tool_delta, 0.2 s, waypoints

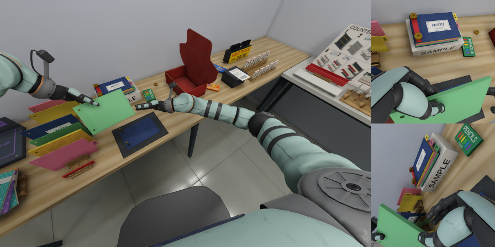R -181 392 346, -88 -22 -42, -44 69 58, 23, tips 12 22 104, 18 58 105, 4 57 105. L -309 339 309, 82 57 -4, 46 -71 -54, 2, tips 12 -32 105, 18 -46 106, 3 -47 106. Base. Camera 544, 3 83 56, 100 -4 0

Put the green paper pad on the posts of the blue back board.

R499499521502498505500t500500500i500500499m500500500 L499500499501500500498t502483494i499512495m501504498 B500500499
